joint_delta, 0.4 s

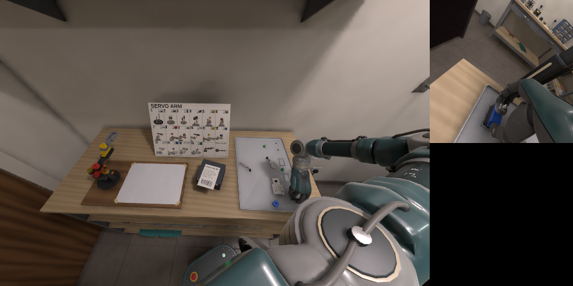R joints 81 97 -127 96 105 -80 -158, 153 -481 43, -4 2 -100, -85 52 4, 36, tips 15 22 124, 24 74 125, 6 73 124, -10 41 63, -21 40 57. Torso joints 773. Base. Head -29 50. Camera 118 -44 690, 56 -31 -77, -49 -87 0

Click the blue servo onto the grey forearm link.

R501505506505498491502485t502515496i499491498m500491498r500500496l500500498 B500500500 E500500
